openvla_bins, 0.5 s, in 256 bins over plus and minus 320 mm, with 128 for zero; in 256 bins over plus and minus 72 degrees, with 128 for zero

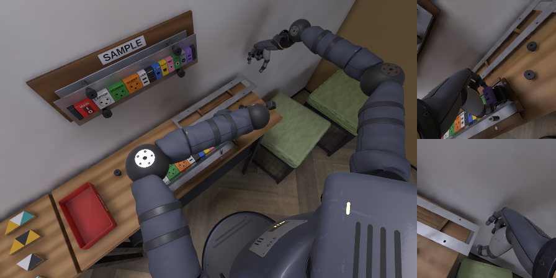R 211 -331 872, -19 61 77, -63 -68 38, 36, tips 15 11 124, 15 82 125, 6 43 74, -10 40 66, -22 39 59. L 56 -32 742, -12 56 82, 61 69 -38, 25, tips 15 -18 124, 14 -72 125, 7 -45 62, -11 -42 56, -22 -42 50. Base. Camera 711, -2 -48 -88

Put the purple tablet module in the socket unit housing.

128 128 128 128 128 128 96 128 128 128 128 128 128 128 128 128 128 128 128 128 128 128 128 135 140 128 128 127 28 128 128 128 128 128 128 128 128 128 128 128 128 128 128 128 128 128 128
